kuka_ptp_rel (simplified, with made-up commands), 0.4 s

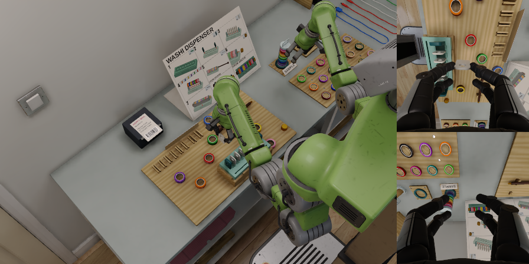R joints 26 -3 59 64 56 -133 -65, 541 -387 207, 28 0 -96, 0 100 0, 50, tips 18 -33 147, 18 33 147, -18 33 147, -18 -33 147. L joints -18 -14 75 50 124 143 -37, 486 64 175, 1 0 -100, 100 2 1, 24, tips 19 19 147, 18 -21 148, -18 -28 147, -18 28 147. Torso joints 778. Base. Camera -85 640 1462, 42 -33 -84, -68 -74 -5

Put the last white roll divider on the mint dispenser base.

R: PTP_REL {A1 -0.04, A2 0.06, A3 0.24, A4 -0.14, A5 0.16, A6 -0.27, A7 0.23}
R: GRIP(50.3)
L: PTP_REL {A1 -12.85, A2 -2.61, A3 0.10, A4 2.42, A5 0.10, A6 -0.15, A7 12.96}
L: GRIP(9.3)
SET_torso({t1 -1.6})
